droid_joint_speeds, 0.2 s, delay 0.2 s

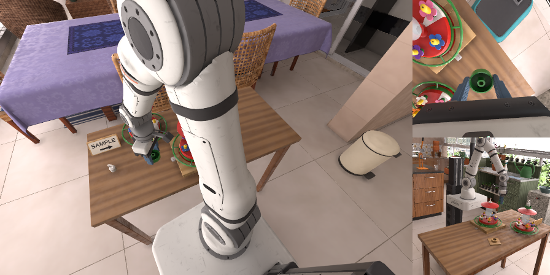R joints -15 11 134 1 34 147, 403 98 166, 0 2 -100, -73 68 1, 49. Torso joints 476. Base. Head -31 52. Camera -12 112 740, 53 -32 -79, -51 -86 0

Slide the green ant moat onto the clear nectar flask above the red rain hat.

[0.52, -0.25, -0.20, 0.02, 0.46, -0.20, 0.65, 0.000, 0.000, 0.000, 0.00, 0.00, 0.00]
